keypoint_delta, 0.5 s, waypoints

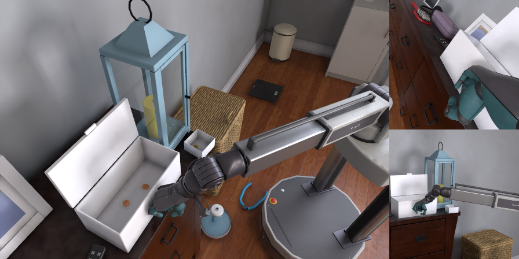R -87 819 404, -6 100 -1, -99 -6 -9, 7, tips 17 29 104, 18 66 105, 7 36 86, -8 31 78, -18 32 70. Camera 844, 0 73 68, 100 0 0

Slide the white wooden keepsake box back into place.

R478500511505499500496499499i500500500m500500500r500500499l500500501
